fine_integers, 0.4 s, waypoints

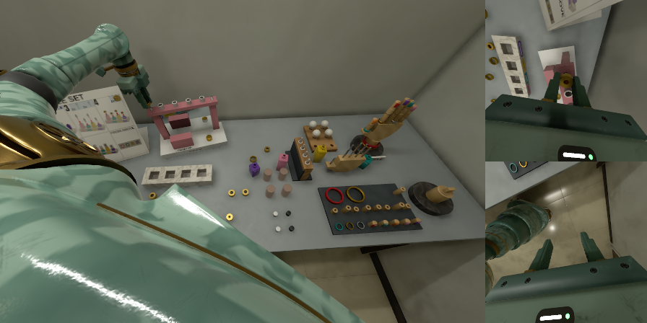R 331 -378 273, -1 0 -100, 51 -86 0, 54. L 347 676 232, 1 -1 -100, 87 50 1, 23. Base. Head 35 56. Camera 94 41 663, 46 32 -83, 57 -82 0
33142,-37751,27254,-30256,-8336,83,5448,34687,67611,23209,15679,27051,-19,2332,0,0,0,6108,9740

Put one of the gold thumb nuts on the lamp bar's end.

33145,-37761,27249,-30253,-8335,84,5448,34974,67386,22387,15688,27060,2,0,1,-5,-2,6097,9743
